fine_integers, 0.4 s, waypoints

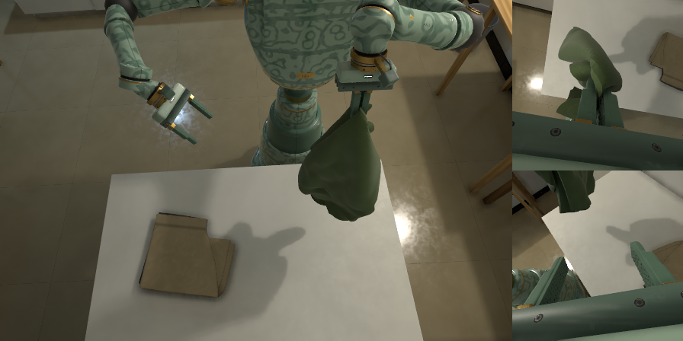R 426 -323 452, 33 70 -64, 91 -42 0, 81. L 506 65 596, 35 0 -94, 1 -100 0, 5. Base. Camera 965 -146 1246, -45 -3 -89, 2 100 -4
42569,-32283,45170,-21026,-13432,-9881,8086,50593,6478,59623,-30900,-120,-5581,503,0,0,0

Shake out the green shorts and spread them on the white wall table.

42461,-31878,44796,-20865,-13347,-10110,8086,50398,6658,59668,-30760,1864,-5527,0,1,20,1
